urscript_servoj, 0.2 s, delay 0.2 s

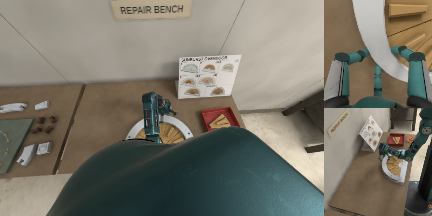R joints 32 12 102 -37 -99 -122, 358 -255 893, -5 3 -100, 21 98 2, 54, tips 0 -31 151, 38 22 153, -27 15 150. Torso joints 743. Base. Head -37 61. Camera 83 -40 1620, 39 -30 -87, -60 -80 0
servoj([0.5666, 0.2118, 1.7774, -0.6536, -1.7217, -2.1369])
rq_move(163)
set_thumb([0.000, -0.031, 0.151])
set_index([0.038, 0.022, 0.153])
set_middle([-0.027, 0.015, 0.150])
set_torso([0.743])
set_base([0.000, 0.000, 0.0000])
set_head([-0.6492, 1.0559])

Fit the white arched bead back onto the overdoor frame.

servoj([0.5680, 0.2041, 1.7497, -0.6481, -1.6966, -2.1187])
rq_move(188)
set_thumb([0.001, -0.024, 0.148])
set_index([0.013, 0.006, 0.143])
set_middle([-0.014, 0.019, 0.147])
set_base([0.000, 0.000, -0.0002])
